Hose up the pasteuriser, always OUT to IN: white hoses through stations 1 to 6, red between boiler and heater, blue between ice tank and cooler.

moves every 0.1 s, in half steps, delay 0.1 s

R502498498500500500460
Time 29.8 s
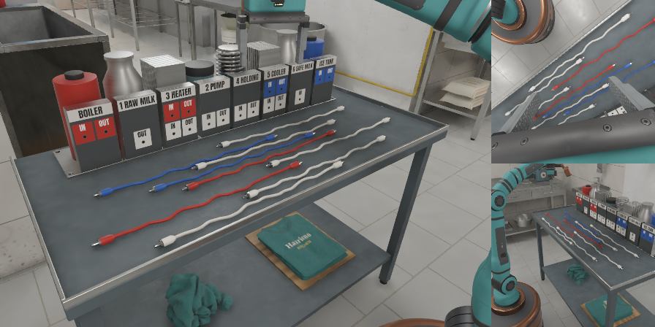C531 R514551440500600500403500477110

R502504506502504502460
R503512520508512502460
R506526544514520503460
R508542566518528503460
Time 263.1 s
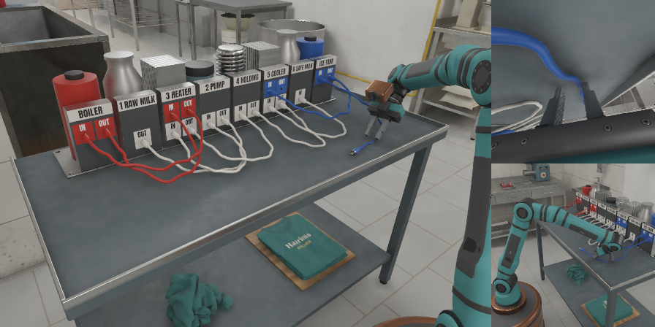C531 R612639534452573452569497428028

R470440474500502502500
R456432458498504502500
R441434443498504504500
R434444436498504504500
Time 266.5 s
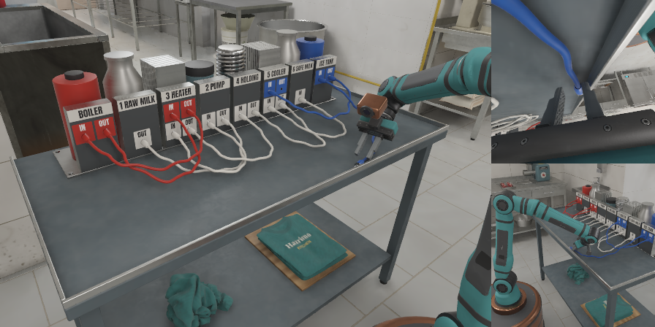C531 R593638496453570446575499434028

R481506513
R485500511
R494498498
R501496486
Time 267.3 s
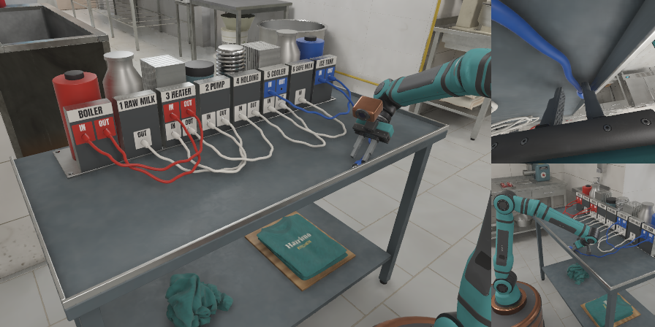C531 R589639495453570446575499434028

R481500477
R483500477
R489500483
hold
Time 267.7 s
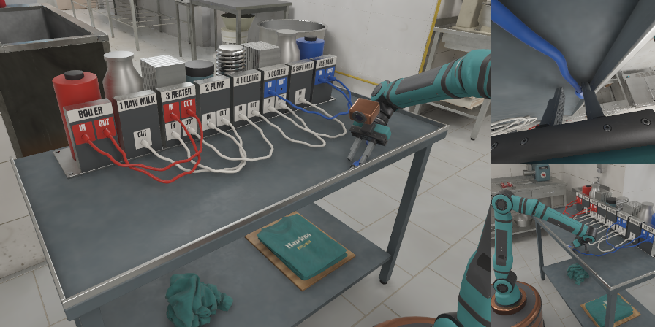C531 R586640491454571446575499434028

R498498496
R500498498500500500472
hold
hold
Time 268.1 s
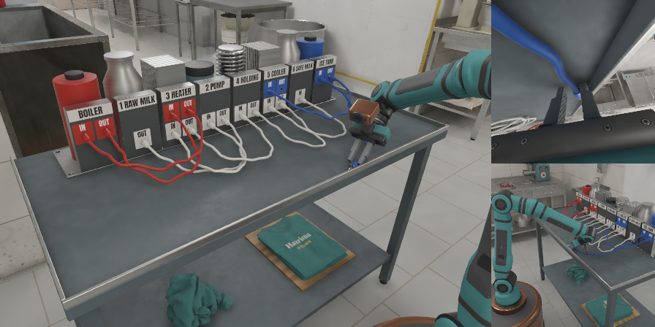C531 R586639491454570446575499434007

hold
hold
hold
R500498498500500500521
hold
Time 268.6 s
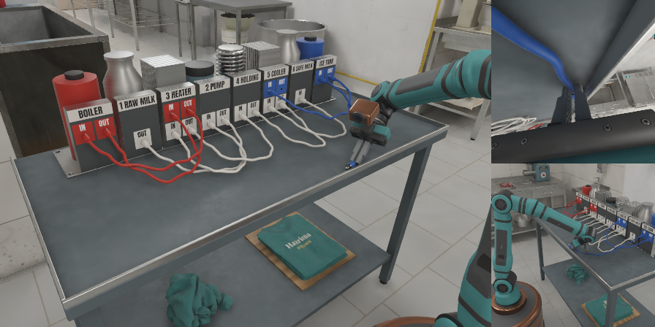C531 R586639491453570446575499434008

hold
hold
R500490498
R500476500
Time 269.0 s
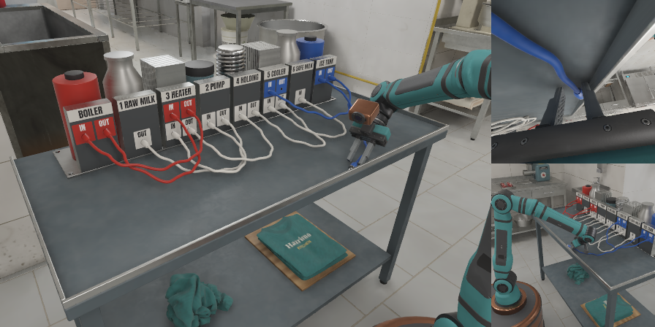C531 R586639491454570446575499434028

R506458502
R514442503500498498500
R524434507
R533434508500498498500
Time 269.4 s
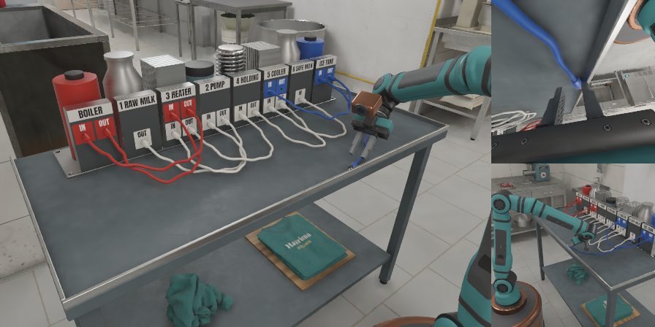C531 R588631492454571446575499434028

R535444510500500498500
R535456508500500498500
R524470505
R514484501
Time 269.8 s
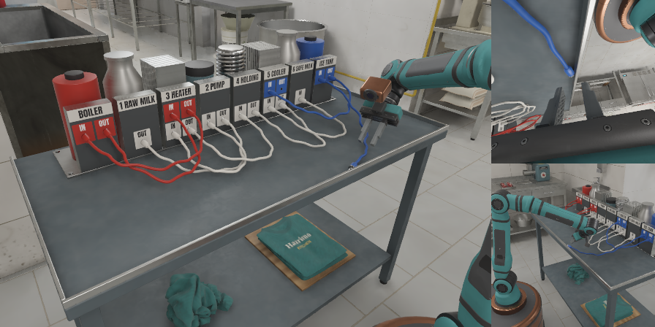C531 R594623494455571446576498434028

hold
hold
hold
R488510495500498500500
R473522489500494502500
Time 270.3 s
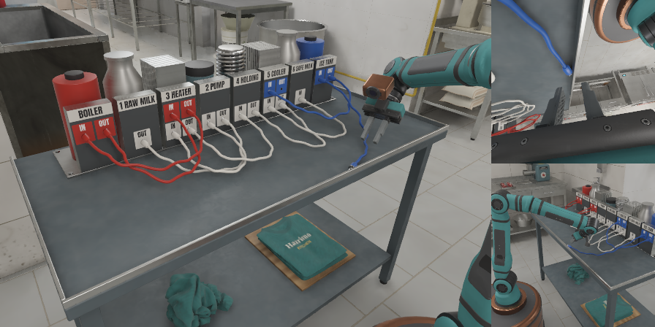C531 R594622494455571446576498435028

R461540486500488502500
R457552484500486504500
R465560486502488504500
R475560489
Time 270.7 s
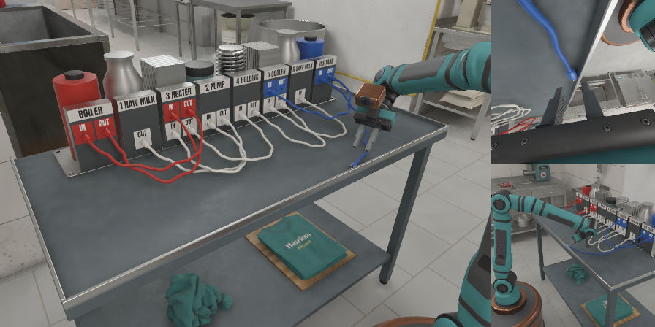C531 R587631491458570443580499440028

R488550493
R494538496500498500500
R490524503
R482514509
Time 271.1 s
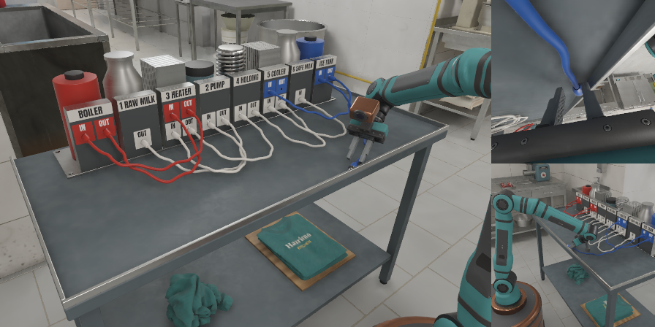C531 R585639491459570442581500442028

R479504513
R483500511
R492498500
R501498486
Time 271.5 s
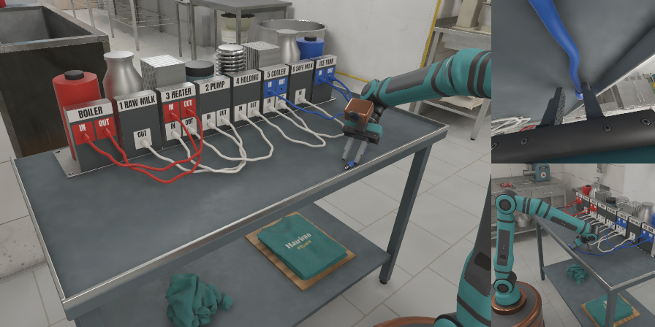C531 R582640493459570442581500442028

R499498476
R492498472
R486500473
R485500475
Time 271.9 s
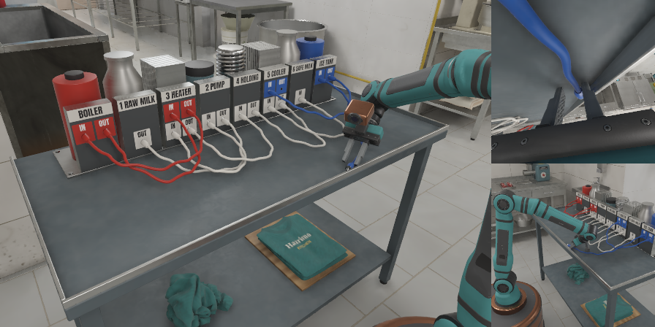C531 R581640489459570442581500442028

R489500481
hold
hold
R498500496500500500472
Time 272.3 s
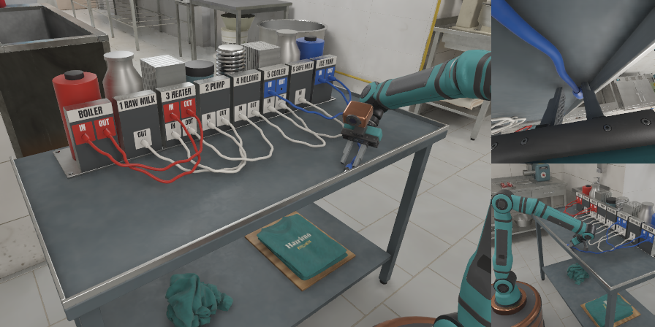C531 R580640487459571442581500442028

hold
hold
hold
hold
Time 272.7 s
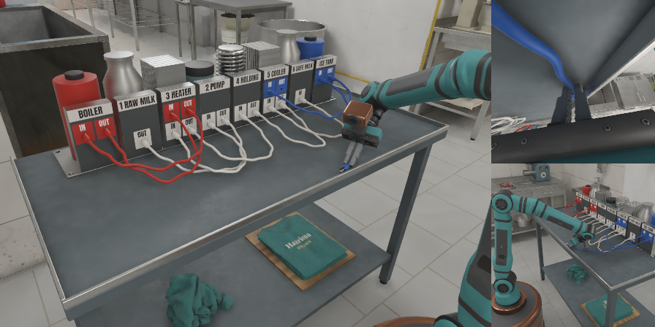C531 R580639487459570442581500442007

hold
R500498498
hold
hold
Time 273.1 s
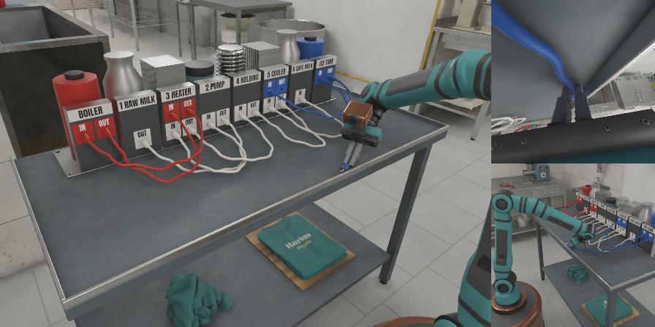C531 R580639487459570442581500442007

hold
R500498498500500500521
hold
hold
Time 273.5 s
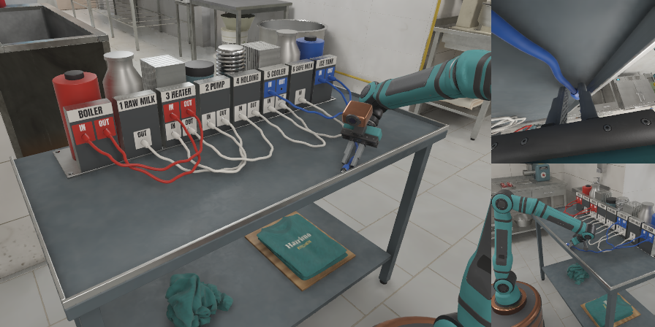C531 R580639487459570442581500442028

hold
hold
R502488500
R502476500
R508456502500500498500
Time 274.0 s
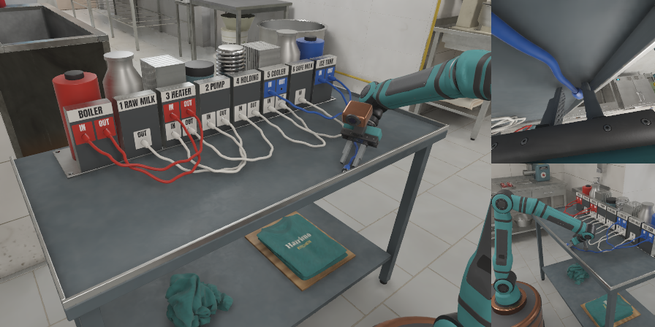C531 R580639487459570442581500442028

R514442503
R525434509
R533436512500498498500
R535446512
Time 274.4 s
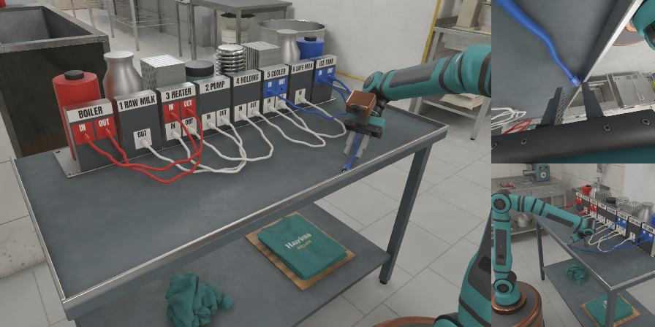C531 R583629488459571442581499442028

R533456510
R522472505500500498500
R512486501
hold
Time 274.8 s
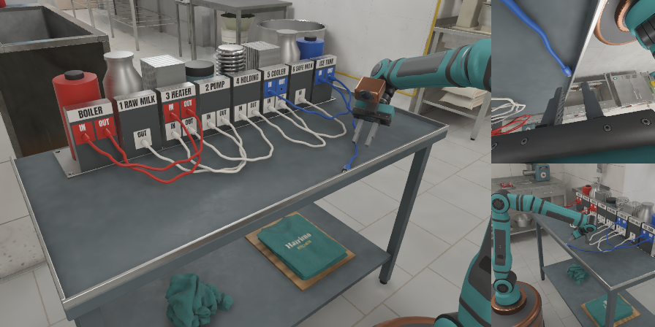C531 R588622490461571442582498442028

hold
R494508498500498500492
R488516499500496502500
R484524499500492502500
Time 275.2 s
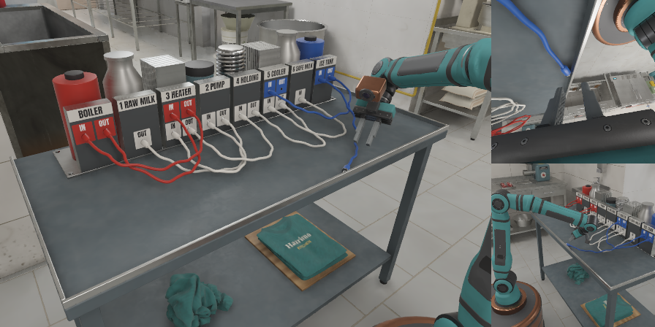C531 R588623490461571441582498443020

R484526497500490502500
R484528497500488502500
R484526497500490502500
R484526499500492504500
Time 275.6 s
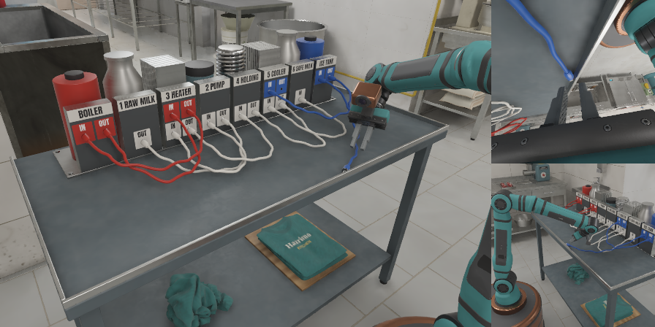C531 R585628490464571439585499448020

R486524497500494502500
R488526497
R492526494500498500500
R496528494
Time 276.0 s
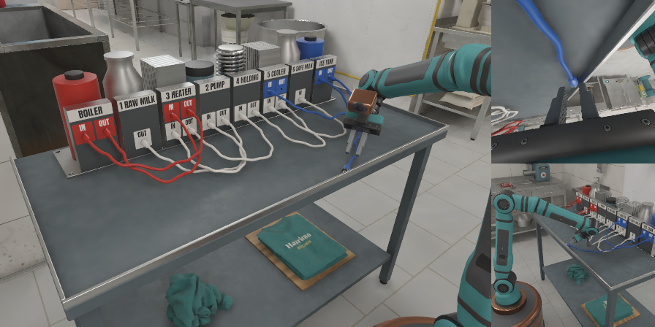C531 R582633490465570438587500451020

R498528494
R500528496
R500524498
R500516498
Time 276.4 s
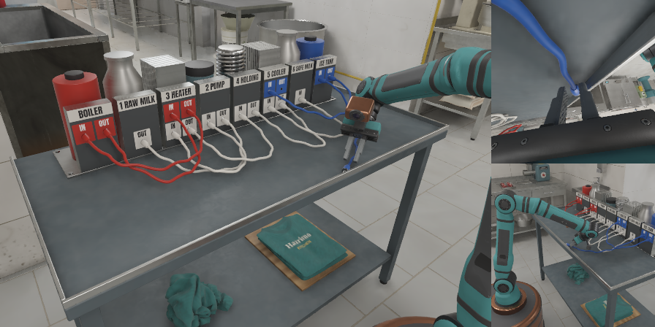C531 R582638489465570438587500451020

hold
hold
R502498498500500500487
hold
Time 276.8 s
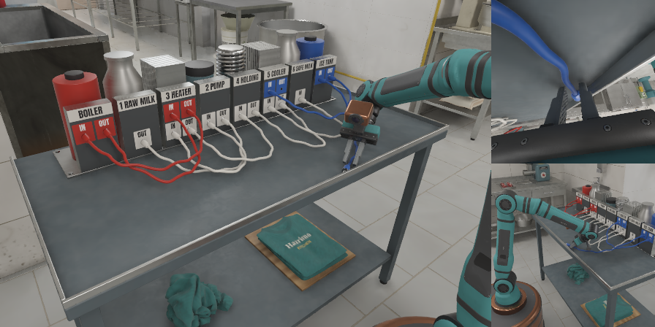C531 R582640489465570438587500451020

hold
hold
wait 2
R494496498
R488492501
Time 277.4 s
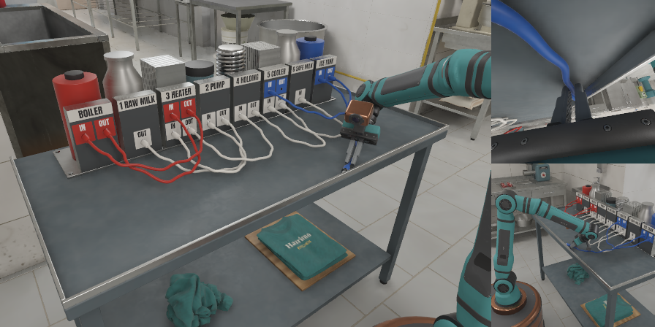C531 R582640489465570438587500451007

R482488501500498500500
R480488503500496500500
R480488503500496500500
R482488503500496500500
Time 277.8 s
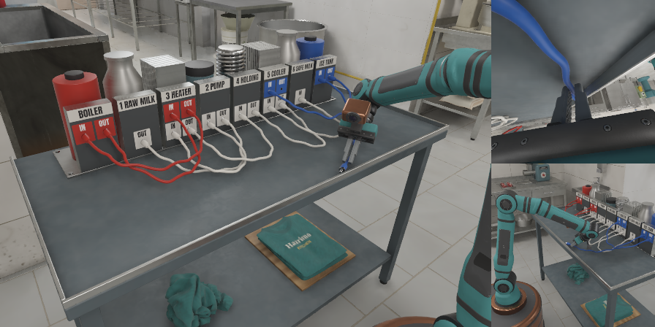C531 R579638489466570437588499452007

R482488501500494500500
R482490501500494500500
R482492499500492500500
R482494499500492500500
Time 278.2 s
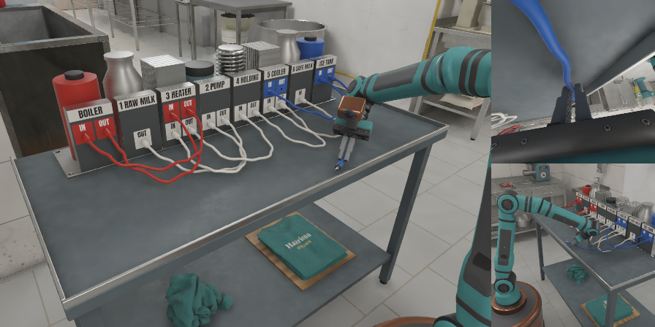C531 R575637490468570436589499455007

R480494497500492500500
R480496497500492500500
R480498495500492500500
R482498495500492500500
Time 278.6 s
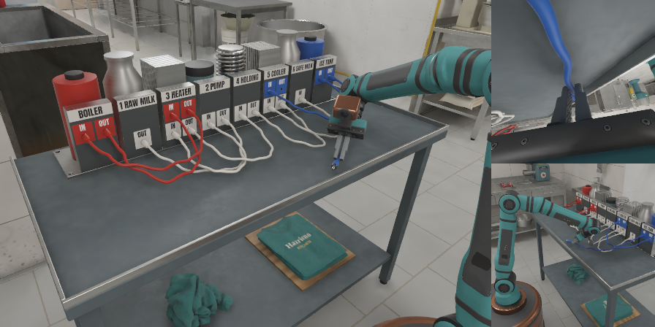C531 R572636490472570434592499460007

R482498495498492498500
R482498495498494498500
R480500495500494500500
R482500495500494500500
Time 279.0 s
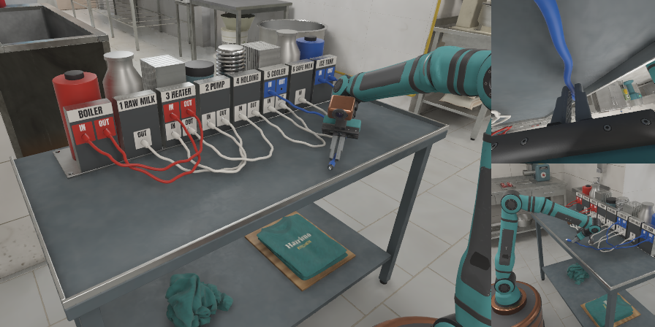C531 R568636489476570433593498464007

R482500495500492500500
R484502495
R486504493500494500500
R488506493
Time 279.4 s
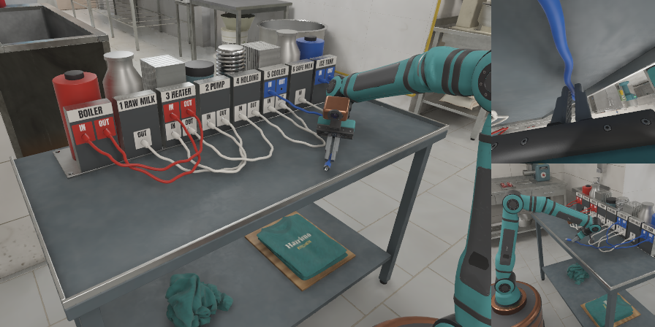C531 R565637489478570432595498468007

R488508493500496500500
R488510493500496500500
R487510491
R489508491500498500523
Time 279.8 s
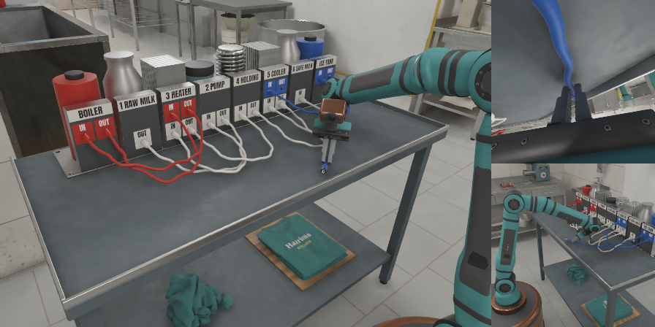C531 R563639488480570431595498470007

R494504492500500500500
R496502496
hold
hold
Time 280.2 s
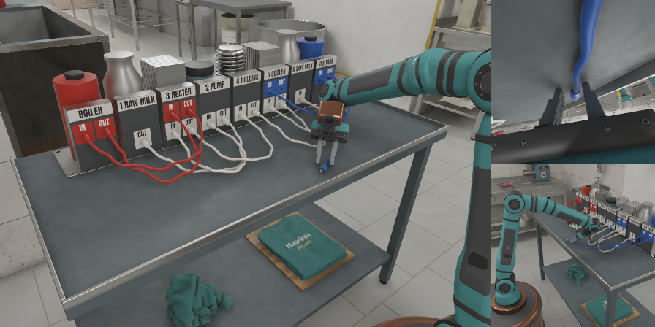C531 R562639487480570431595498470030

hold
R496500492500504500500
R495500488502508502500
R493498482502512502500
R495498480502514504500
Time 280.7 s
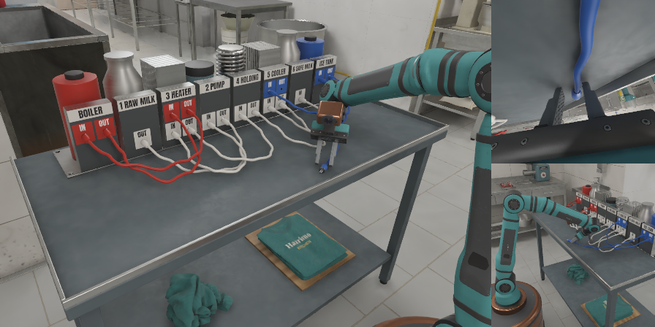C531 R561639486477570432594498467030

R495496482502514502500
R497496486502514502500
R497498484
R497500484
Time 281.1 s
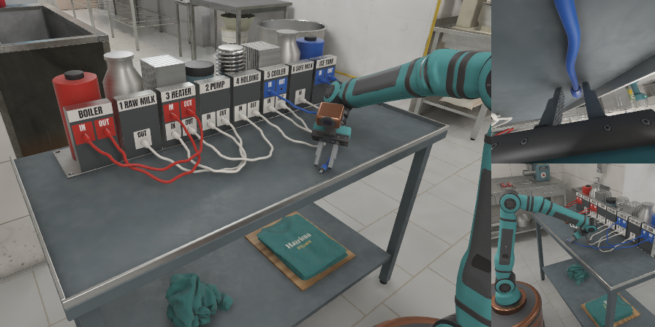C531 R560639483471570435591500459030

R495500484
R495498484
hold
R500498492502500500470
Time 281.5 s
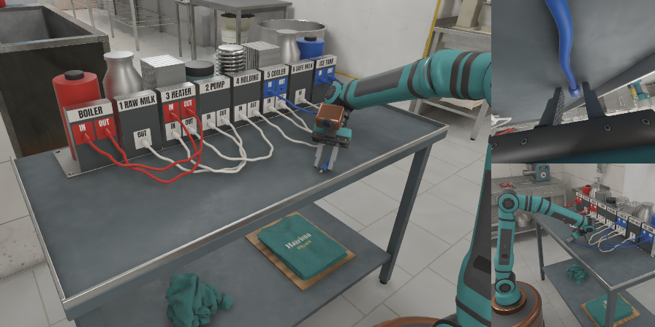C531 R559640481471570435591500459030

hold
hold
hold
hold
hold
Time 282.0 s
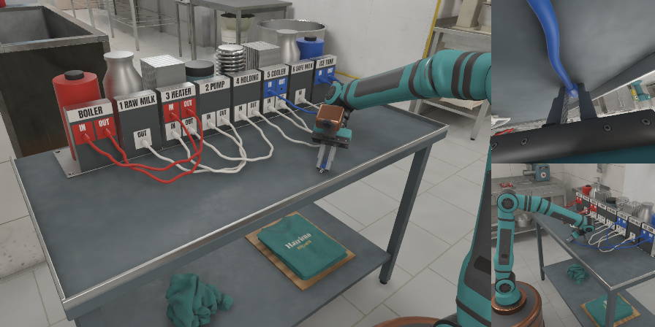C531 R559640480471571436591500459016

hold
hold
R502498498
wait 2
R502480500
R502458500
R500428500
R500406502
R499390516500502502500
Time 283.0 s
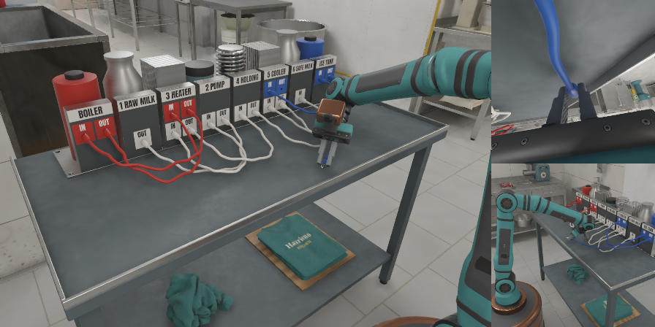C531 R559632481471571436591500459016

R498386532498508502500
R497402552500524500500
R496422568500542498500
R494440578500554500500
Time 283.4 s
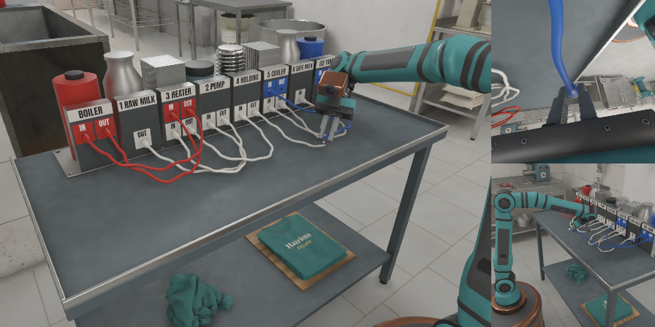C531 R559614487466571438587500452016

R493446583502558500500
R493446583502560500500
R491442583502560500500
R491448585502562500500
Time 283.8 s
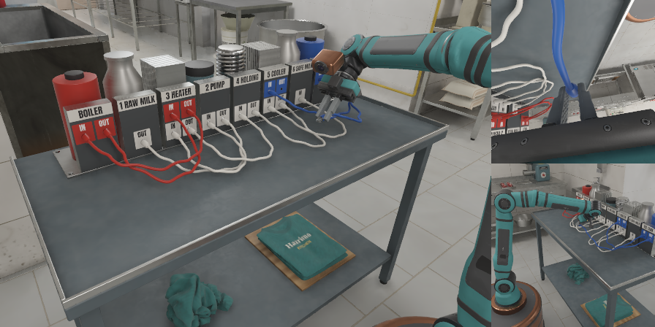C531 R557604501448572454566499425016

R491458585504562500500
R491472583504562498500
R491484583504560498500
R488492581502560500500
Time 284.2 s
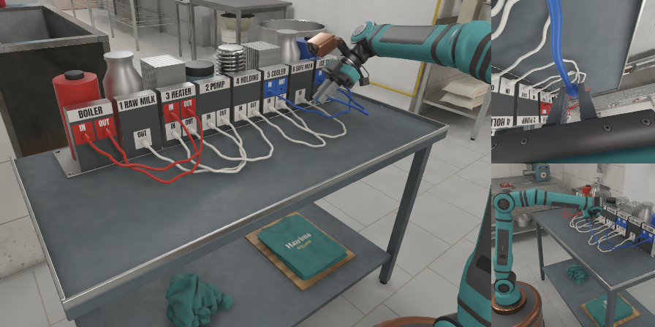C531 R556598516435572476534499406016

R489496583502560500500
R488498581502562500500
R488500581504562498500
R486500581504562498500
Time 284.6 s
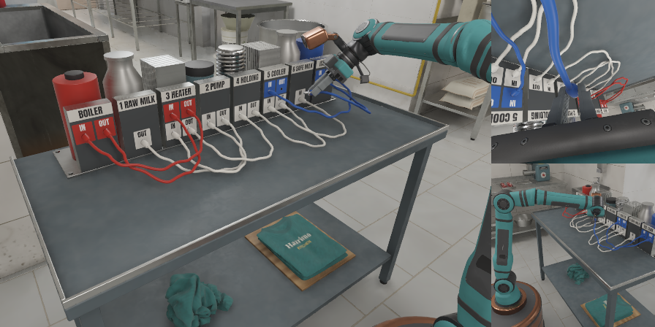C531 R553597531431573500499499400016

R484500581504560498500
R485502583504560500500
R485506583502560500500
R483510583502562500500
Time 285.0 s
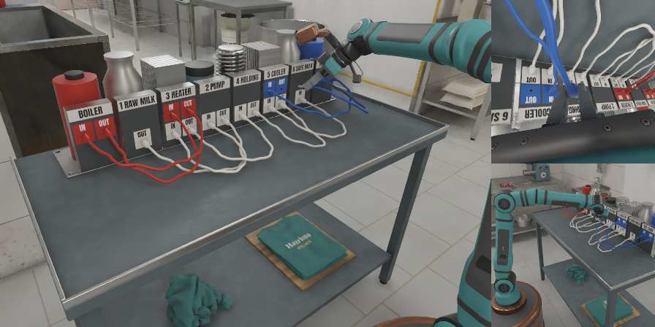C531 R551597545437573525463500407016

R479518583502562498500
R477528583504562498500
R475540584504558498500
R472552578504546500500
